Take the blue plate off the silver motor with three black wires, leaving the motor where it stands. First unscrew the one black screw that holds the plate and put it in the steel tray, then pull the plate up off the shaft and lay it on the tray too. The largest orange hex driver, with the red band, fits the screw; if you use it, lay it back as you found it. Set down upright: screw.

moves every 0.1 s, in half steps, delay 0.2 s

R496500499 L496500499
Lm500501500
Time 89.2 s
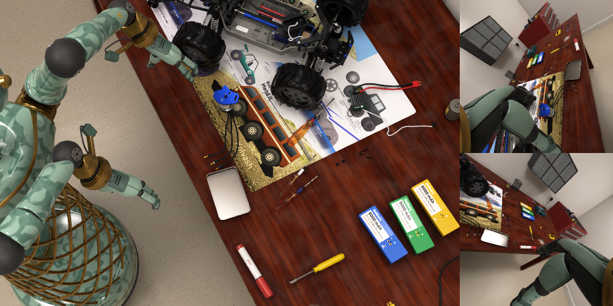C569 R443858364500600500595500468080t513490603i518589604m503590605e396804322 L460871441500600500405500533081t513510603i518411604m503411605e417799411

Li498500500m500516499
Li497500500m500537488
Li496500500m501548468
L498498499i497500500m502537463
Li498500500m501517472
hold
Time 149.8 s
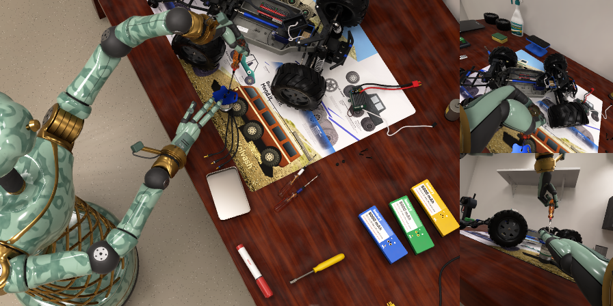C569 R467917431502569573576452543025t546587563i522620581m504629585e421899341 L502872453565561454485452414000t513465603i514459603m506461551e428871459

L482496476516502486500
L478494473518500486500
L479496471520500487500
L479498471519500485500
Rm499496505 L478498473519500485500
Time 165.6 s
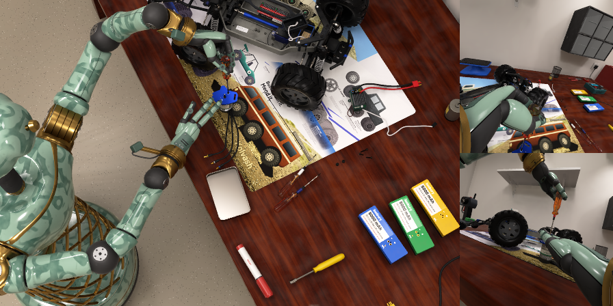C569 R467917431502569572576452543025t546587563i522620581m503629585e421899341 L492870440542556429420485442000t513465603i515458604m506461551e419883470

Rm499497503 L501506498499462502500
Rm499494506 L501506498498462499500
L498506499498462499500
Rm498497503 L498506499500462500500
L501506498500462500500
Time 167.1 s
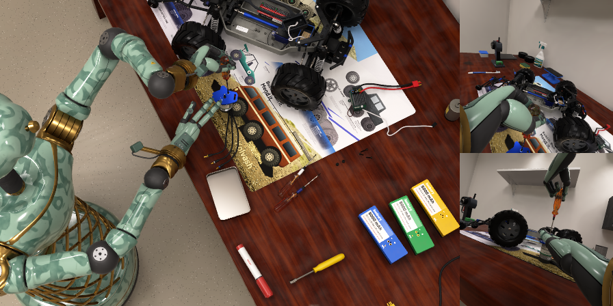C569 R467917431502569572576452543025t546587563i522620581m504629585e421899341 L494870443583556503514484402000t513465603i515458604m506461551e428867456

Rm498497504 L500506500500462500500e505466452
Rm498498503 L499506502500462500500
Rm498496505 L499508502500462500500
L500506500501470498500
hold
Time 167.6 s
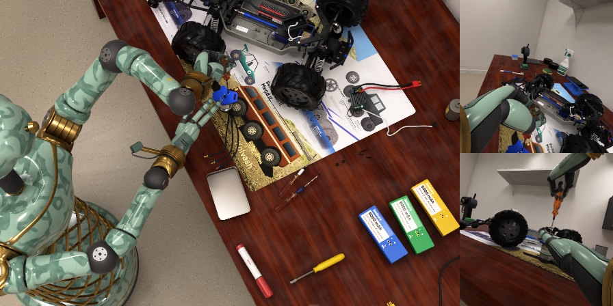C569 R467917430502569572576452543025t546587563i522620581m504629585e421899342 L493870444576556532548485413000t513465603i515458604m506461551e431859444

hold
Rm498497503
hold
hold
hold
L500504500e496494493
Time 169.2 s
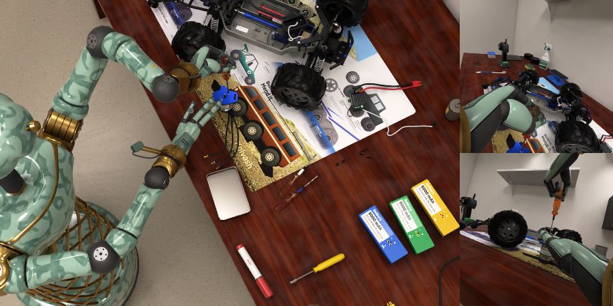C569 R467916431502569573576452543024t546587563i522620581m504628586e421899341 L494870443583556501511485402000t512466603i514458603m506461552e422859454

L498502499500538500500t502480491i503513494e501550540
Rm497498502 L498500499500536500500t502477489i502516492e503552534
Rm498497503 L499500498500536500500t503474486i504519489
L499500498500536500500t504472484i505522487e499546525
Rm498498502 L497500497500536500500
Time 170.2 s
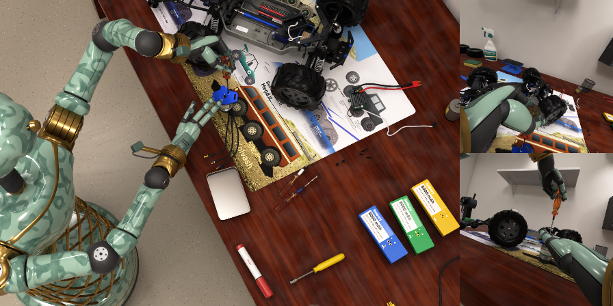C569 R467917431502569573576452543025t546587563i522620581m504629586e421899341 L493870441564556448446484417000t512465603i514458604m506461551e421880468

L499500498500536500500t502480491i501514493
L497500497501536498500
L496500499501538498500
Rm498498502 L496500499500538500500
L499500498500536500500
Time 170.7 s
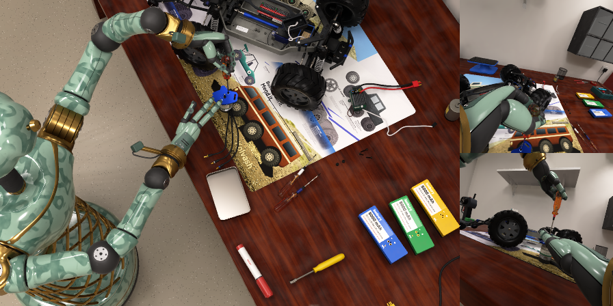C569 R467916431502569572576452543025t546587563i522620581m503629586e421899341 L492870440542556429421484441000t512465603i516458604m506461552e419883470

L499500498500536500500
L497500497500538500500
L497500497501538498500
L497502497501536498500
L496502499502536501500
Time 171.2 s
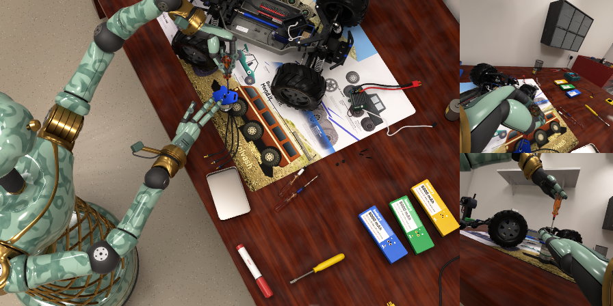C569 R467917431502569572576452543025t546587563i522620581m504629585e421899341 L492870440514555418405484473000t512465603i516458604m506461552e421880468

L496500499502534501500t504478489i502515492
L497500497500520500500t504475487i502518490
L497500497501506498500t503480490i501513493
L494500498
L494500500500500500500
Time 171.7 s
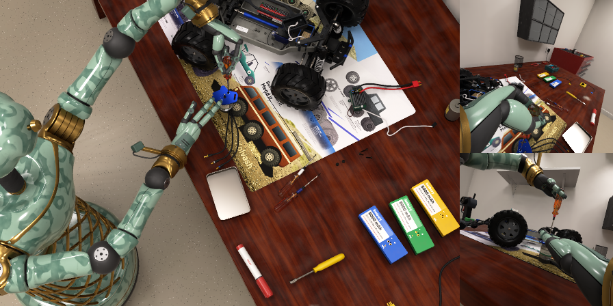C569 R467917431502569572576452543025t546587563i522620581m504629585e421899341 L491870440492556417401484499000t512465603i515458604m506462552e428873460

Lt503479490i500515493
Lt503480491i500514494
Rm498498503 Li500514493
L495504496
L495508496500498500500
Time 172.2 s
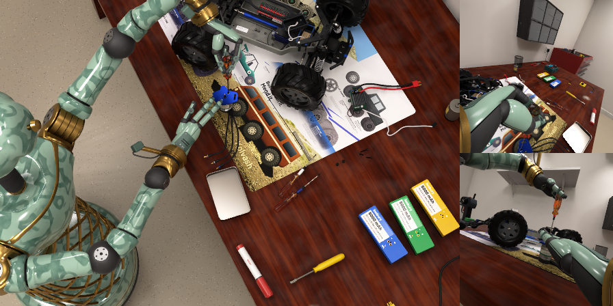C569 R467917431502569572576452543025t546587563i522620581m504629586e421898341 L491870440491556417401484500000t513465603i515457604m506462552e429873460

L496508499500484500500t504478489i503515492
Rm498497503 L498506499500468500500t504475487i503518491
L498506499500462500500t505473485i504520489
R496504499 L501506498500462500500t505472484i505521488
Rm498498502 L501506498498462501500i504522487
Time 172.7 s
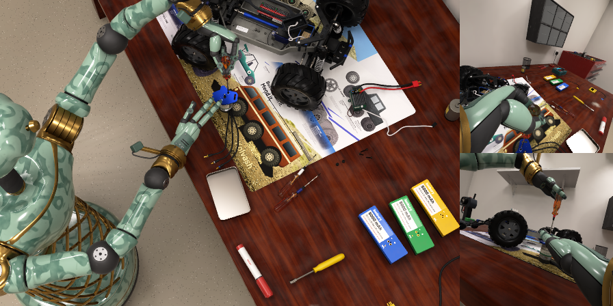C569 R467916431502569572576452543025t546587563i522620581m503629586e421898341 L491870440505556417402485484000t513465603i515458604m506462551e424877465

Rm498498502 L501506498498462501500
Rm498498502 L500506500499462502500
L500506500499462502500
R496500499m498497503 L499506498500462500500e503518503
L499506498498462499500
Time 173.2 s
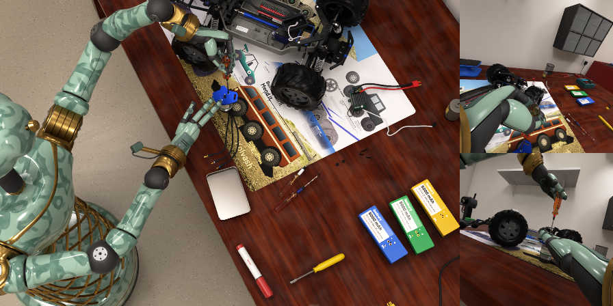C569 R467917431502569572576452543025t546587563i522620581m504630585e421899341 L492870440534556424414485451000t513465603i515458604m506461551e419883470

L500506500498462501500
Rm498497503 L500506500499462502500t504472484
L500506500500462500500
Rm498496504 L499506498498462499500
L499506498498462499500
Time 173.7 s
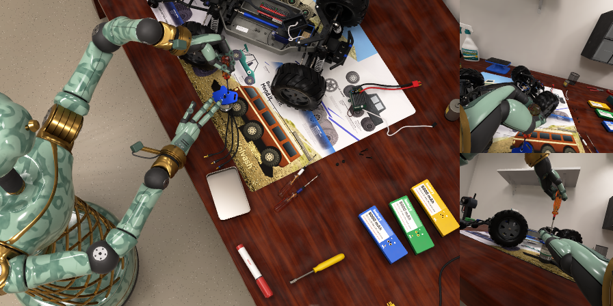C569 R467917431502569572576452543025t546587563i522620581m503629585e421899341 L493870441558556441437485424000t513465603i515458604m506461551e420883470

L500506500500462500500
Rm499496505 L500506500499462502500
L500506500498462501500
L501506498498462499500
L501506498500462500500
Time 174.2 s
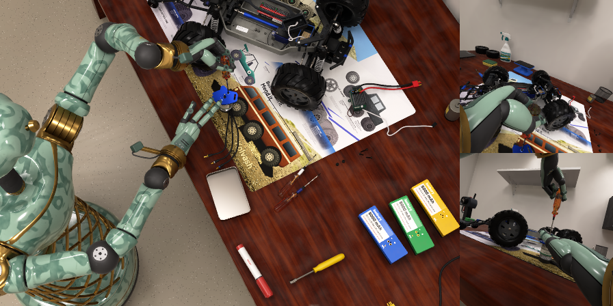C569 R467917431502569572576452543025t546587563i522620581m504629585e421899341 L493870442575556465468485406000t513465603i515458604m506461551e423878466

L500506500500462500500
L500506500500462500500
Rm498496504 L500506500498462499500
L500506500498462499500
L500506500500462500500e511468461
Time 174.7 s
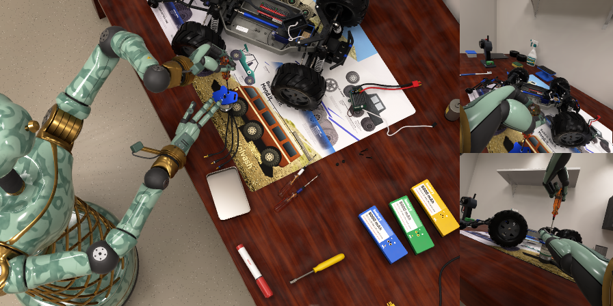C569 R467917430502569572576452543025t546587563i522620581m504629586e421899341 L494870443583556494503485401000t513465603i515458604m506461551e428871459

L500506500500462500500e504460457
L499506502500462500500e505462454
L499506502500462500500e506466448
L500506500498462499500e509472444
L500504500498464499500
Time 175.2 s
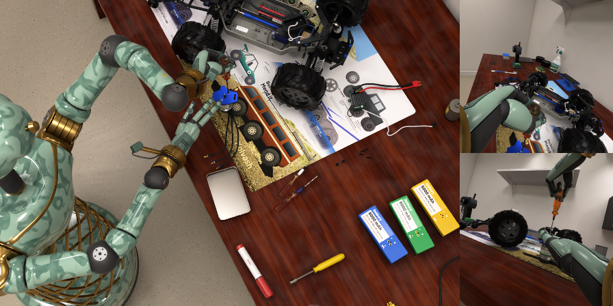C569 R467917430502569572576452543025t546587563i522620581m504629586e421899342 L494870444579556524538485409000t514465603i515458604m506461551e430861448

L500504500500478500500
L498504501501492498500
L498504501
hold
hold
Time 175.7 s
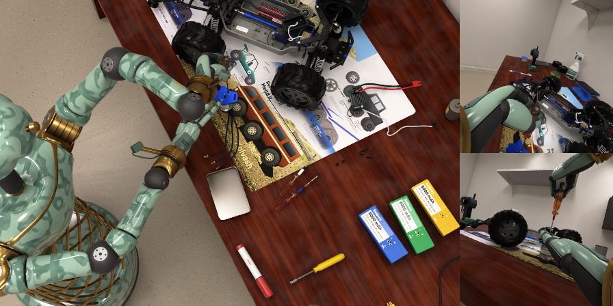C569 R467917430502569572576452543025t546587563i522620581m504629586e421899342 L493870445573556539556484418000t514465603i515458604m506461551e432857438

L499502498e497494495
L498500499500504500500e493490496
L498500499500516500500e484492514
R494500498 L498500499500530500500
Rm497497503 L496500499500536500500t503475486i503519489
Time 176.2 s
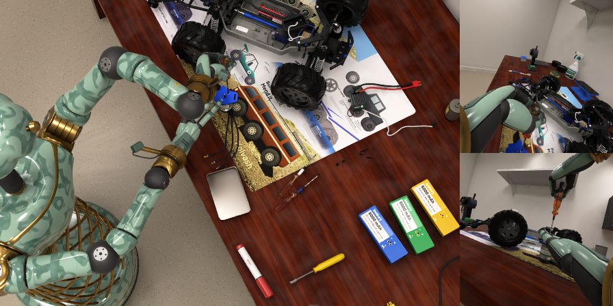C569 R467917431502569573576452543024t546587563i522620581m504629586e421899342 L494870444574556537553485417000t513465603i515458604m506461551e431855438

Rm497497503 L496500499501536498500t504472484i504522487
L499500498501536498500e485520548
L499500498500538500500
L499500498500538500500
L499500498500536500500e490534543
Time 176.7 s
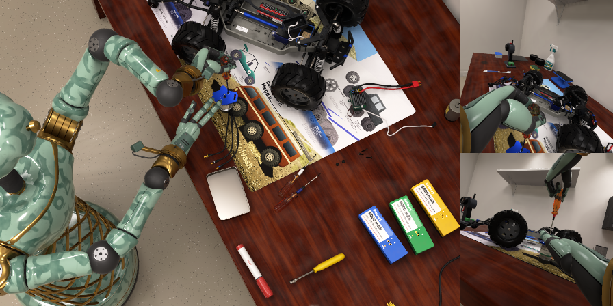C569 R467916431502569573576452543024t546587563i522620581m504628586e421898341 L494870443583556510522484404000t513465603i515458604m506461551e424857450

Rm498498503 L499500498500536500500e499546541
L499500498500538500500t504474486i504519489e501550540
L496500499500536500500t503480490i502513493e501550534
Rm498498502 L498500499500536500500t503477488i503516491
L498500499500536500500t504474486i504519489e502546523
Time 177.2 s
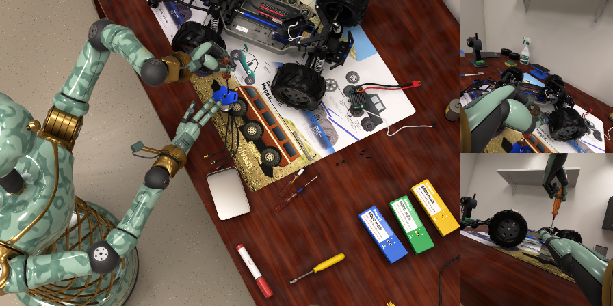C569 R467916431502569573576452543025t546587563i522620581m504629586e421898341 L494870442580556480486485402000t513465603i515458604m506461552e421867461

Rm498499501 L499500498500536500500t503476487i503518491
Rm498498501 L498500499500536500500t503480490i502513494e500540516
L497500497500538500500t503477488i503516492
Rm498498502 L496500499500538500500t503480490i502514493
Rm498497503 L497500497500536500500t503477488i503517491
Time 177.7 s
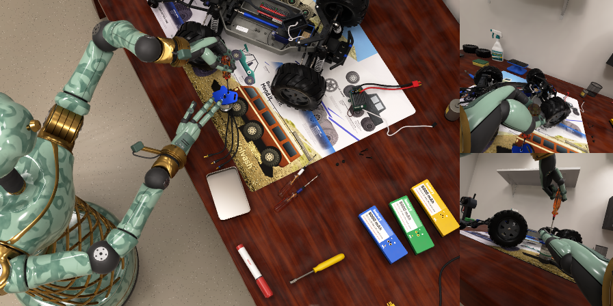C569 R467917431502569572576452543025t546587563i522620581m504629585e421898341 L494870441568556453453484413000t513465603i515458604m506461552e421879468

L497500497500536500500t503480490i502514493
L499500498500536500500
Rm498497504 L498500499500536500500
L496500499500538500500
L497500497501538498500
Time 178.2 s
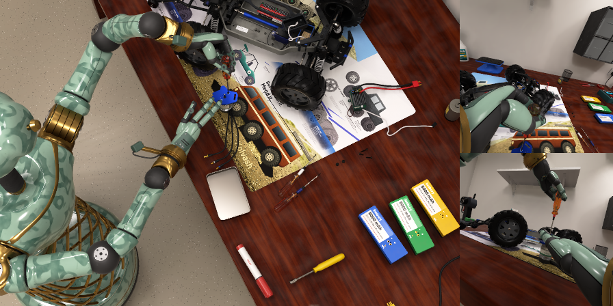C569 R467917431502569572576452543024t546587563i522620581m504629585e421898341 L493870441547556432426484435000t513465603i515458604m506461552e419883470

Rm498497503 L497500497501536498500
Rm498498502 L497500497500536500500
L497500497500538500500
L497500497500538500500t503478489i502516492
L496500499500536500500t504476487i503518490
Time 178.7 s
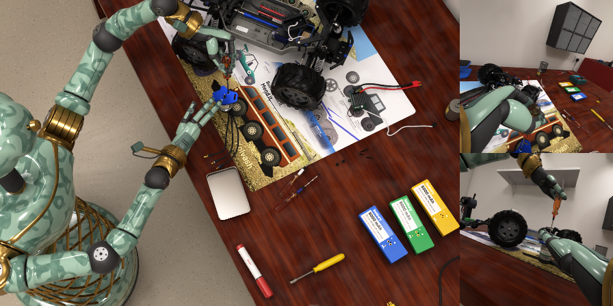C569 R467916431502569572576452543024t546587563i522620581m504629586e421898341 L492870440520556419407484466000t513465603i515458604m506461552e420882469

L496500499502536501500t504473485i503521488
L497500497502534501500t505472484i504522487
L497500497500520500500
hold
Lt504474486i503519490
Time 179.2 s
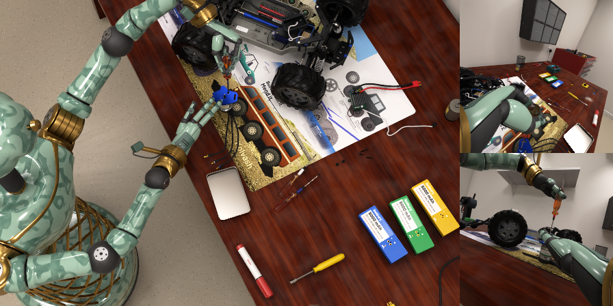C569 R467917431502569572576452543025t546587563i522620581m504629586e421898341 L491870440492556417401484498000t513465603i515458604m506461552e427874461

L494500498500500500500t503480491i502513494
Lt503480490
Li502514493
hold
Rm497498502 L496504499
L496506499500498500500
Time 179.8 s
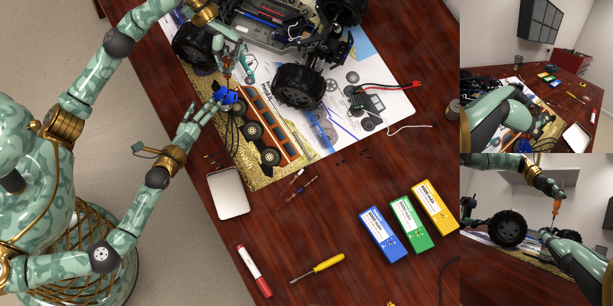C569 R467917431502569572576452543025t546587563i522620581m504629586e421898341 L491870440492555417401484499000t513465603i515458604m506461552e428873460

L497506497502484501500
L497506497502470501500t504477488i503517491
R494504498 L496506499498464499500t504474486i503519489
Rm498498502 L498506499498462499500t504472484i504522487
R496502499 L501504498500462500500
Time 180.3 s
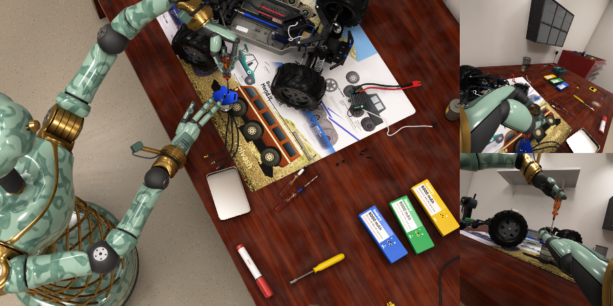C569 R467917431502569572576452543025t546587563i522620581m503629585e421898341 L491870440504556417402485485000t513465603i515458604m506461551e424877465

L501504498499462502500
L499504498498462501500
Rm499497504 L499504498498462499500
Rm499496504 L498504499500462500500t505472484e503518503
L498504499499462502500
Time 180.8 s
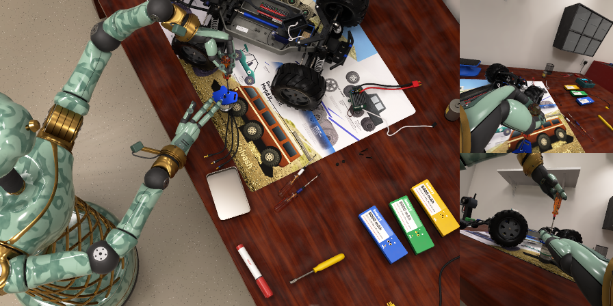C569 R467917431502569572576452543025t546587563i522620581m503630584e421899341 L492870440533556424414485451000t513465603i515459603m506461551e419883470

L500504500500462500500
L500504500498462499500
Rm498496505 L498504499498462499500
L499504498500462500500
L499504498499462502500
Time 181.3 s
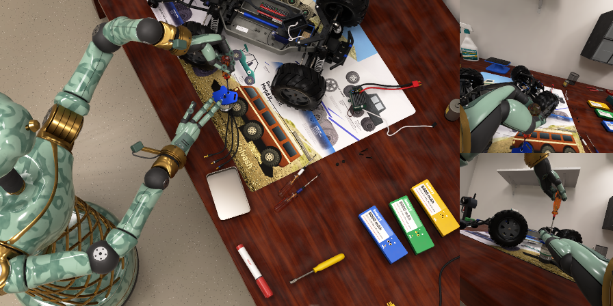C569 R467917431502569572576452543025t546587563i522620581m504629585e421899341 L493870441558556441437485424000t513465603i515459603m506461551e420884470

L501504498498462501500
L500504500498462499500i504521488
L498504499500462500500
L498504499500462500500
L500504500500460500500e511468476
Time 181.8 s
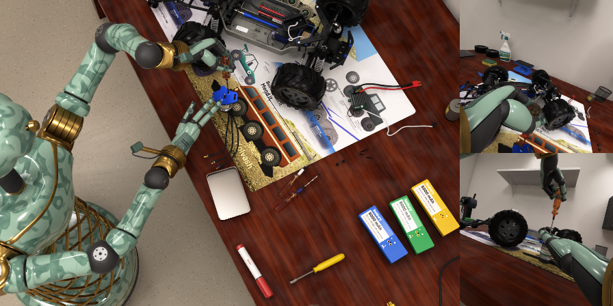C569 R467917431502569572576452543025t546587563i522620581m504629585e421899341 L493870442575556465468484407000t513465603i515458604m506461551e423878467

L500504500500462500500
L498504499498462499500
L498504499498462499500
L500504500500462500500
L501504498500462500500
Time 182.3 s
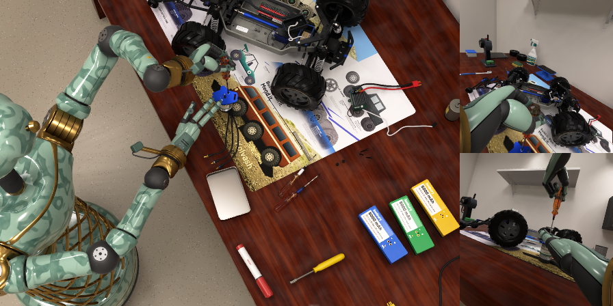C569 R467917431502569573576452543025t546587563i522620581m504629585e421899341 L494870443583556494503484401000t513465603i515458604m506461551e427870459

L501506498500462500500e510466457
L498506499500462500500t504472484e503458453
L498504501500462500500
Rm498496504 L499504502500462500500
L499504502500464500500
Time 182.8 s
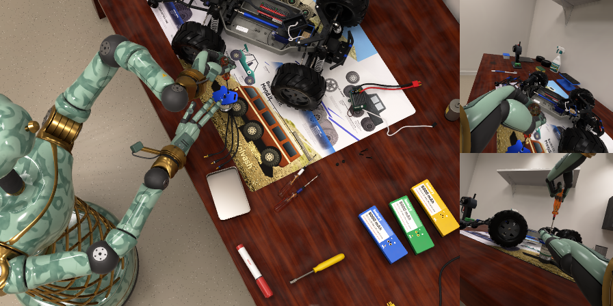C569 R467917430502569572576452543025t546587563i522620581m504629586e421899341 L493870444579556523538485409000t514465603i515458604m506461551e430861448

L500504500499478498500
Rm497495504 L498504499499492498500
L498504501500498500500
hold
Rm498496504
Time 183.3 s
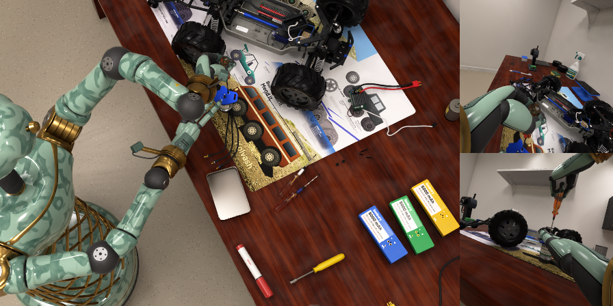C569 R467917431502569572576452543024t546587563i522620581m504629585e421899342 L493870445573556539556484418000t514465603i515458604m506461551e432857438

Rm498497503 L499502498e498496493
R494500498 L499500498500502500500e493492496
L499500498501516498500e484492514
L496500499501530498500
Rm498498503 L494500498500536500500t503474486i504519489
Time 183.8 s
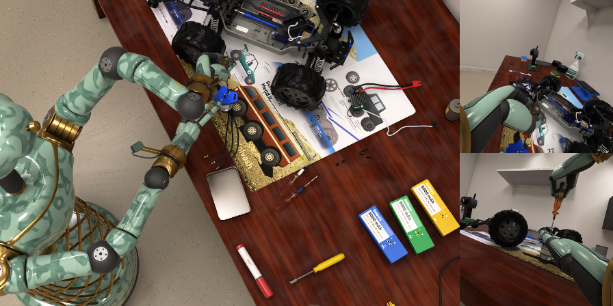C569 R467917431502569572576452543025t546587563i522620581m504629585e421898341 L494870444574556538554485417000t514465603i515458604m506461551e431855438

L498500499500538500500t503472484i504521487
Rm498497504 L499500498500538500500e484520550
Rm498495506 L499500498500538500500t503474486i504519490
L498500499500536500500t502478489i502514493
Rm498496505 L496500499500536500500e490534543
